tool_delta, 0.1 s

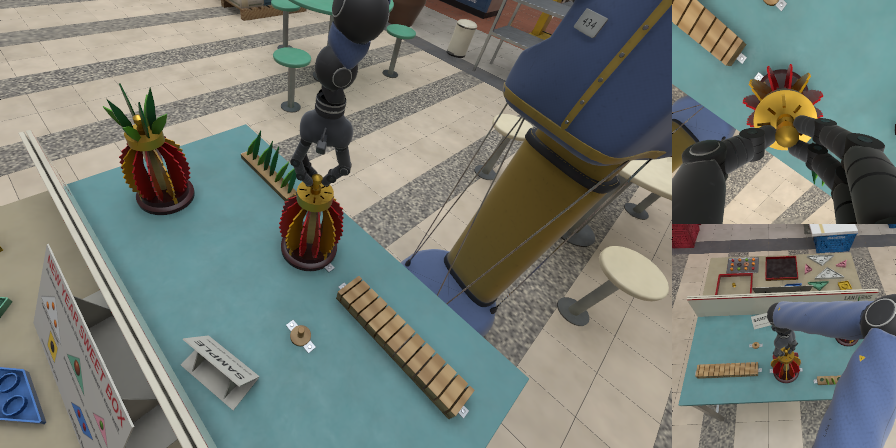R 28 527 596, -3 100 1, -98 -3 19, 15, tips 0 -19 176, 15 20 178, -15 16 177. Base. Camera 813, 10 76 65, 99 -13 0

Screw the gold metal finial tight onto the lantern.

R501502499501499541485t500516493i500486496m500489496 B500500500
